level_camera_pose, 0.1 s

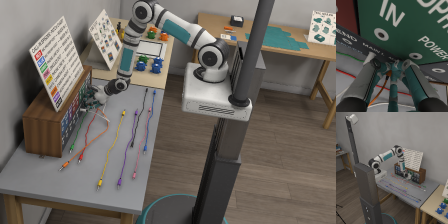R -290 1101 1675, -73 67 13, 38 23 90, 5, tips 0 -10 143, 7 -3 142, 4 6 142, -4 14 145, -11 -8 145. Camera 1169, 7 55 83, 99 -13 0
R428775669427567513538523590005t500500500i500500500m500500500r500500500l500500500

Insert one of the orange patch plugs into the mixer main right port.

R427775669427567513537523590000t500505495i491504492m494492492r507484488l514509488
